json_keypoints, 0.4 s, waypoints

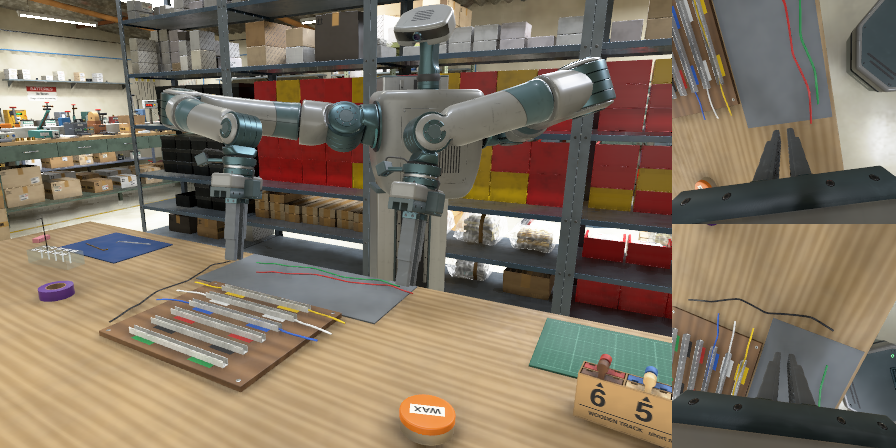R 406 -523 46, 18 -10 -98, -87 44 -21, 13. L 602 -205 47, 20 -17 -96, -71 65 -27, 13. Camera 1369 -421 350, -96 11 -25, 12 99 -1
{"right": {"points": [383.8, -511.4, 162.9, 420.3, -530.8, 49.1, 391.6, -516.1, 42.1]}, "left": {"points": [577.9, -183.8, 162.3, 590.4, -194.1, 42.3, 613.9, -215.5, 51.1]}}

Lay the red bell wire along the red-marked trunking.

{"right": {"points": [393.3, -499.1, 147.9, 408.8, -505.7, 27.9, 378.2, -493.4, 27.8]}, "left": {"points": [579.6, -165.1, 147.6, 568.8, -153.8, 27.5, 592.5, -176.8, 27.7]}}
